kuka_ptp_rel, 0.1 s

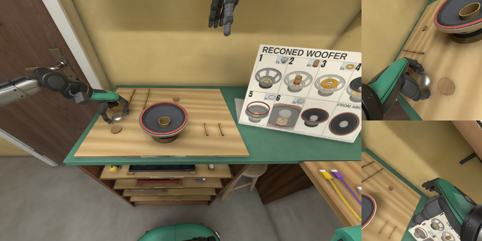R joints 124 40 -73 88 -101 97 -134, 565 -159 326, 0 0 -100, 100 0 0, 96, tips 15 -12 123, 21 106 124, 4 106 125, -13 107 122, -28 104 102. L joints 91 63 -81 102 89 -55 -6, 561 205 28, -1 0 -100, -73 69 1, 59, tips 15 -10 124, 23 -84 125, 6 -84 125, -10 -41 66, -22 -39 60. Torso joints 191. Camera 170 -10 378, 69 -9 -72, -11 -99 2

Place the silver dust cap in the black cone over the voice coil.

L: GRIP(57.2)
L: SET_thumb({thumb_x -0.1, thumb_y -2.9, thumb_z 0.0})
L: SET_index({index_x 0.0, index_y 2.4, index_z 0.0})
L: SET_middle({middle_x 0.0, middle_y 3.0, middle_z 0.0})
